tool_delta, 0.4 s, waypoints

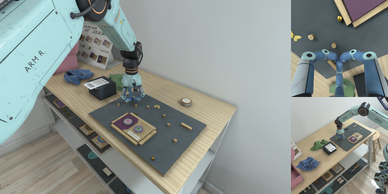R -53 443 659, 0 100 0, -97 0 25, 16, tips 0 -17 133, 14 8 133, -14 8 133. Base. Camera 483, 2 54 84, 100 -3 0

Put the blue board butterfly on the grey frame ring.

R597480491500501574485t500502499i496498498m504498498 B500500500
